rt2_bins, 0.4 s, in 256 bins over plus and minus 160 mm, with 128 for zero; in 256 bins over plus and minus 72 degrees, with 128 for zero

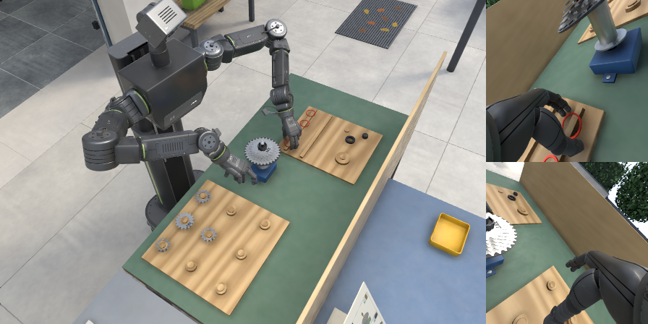R 505 -93 211, 0 0 -100, 90 44 0, 81, tips 13 -9 104, 20 87 105, 5 87 105, -8 34 55, -18 33 50. L 437 268 26, 2 -1 -100, -93 36 -2, 48, tips 12 -9 104, 20 -69 105, 5 -69 105, -8 -34 55, -18 -33 50. Base. Camera 1067 -626 1259, -45 44 -78, 74 67 -4

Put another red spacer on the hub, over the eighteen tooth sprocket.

0 128 128 128 128 128 128 0 128 128 128 128 128 128 128 128 128 128 128 128 128 128 128 128 128 128 128 128 128 183 128 123 128 128 132 128 128 131 128 128 128 126 128 128 127 128 128 128
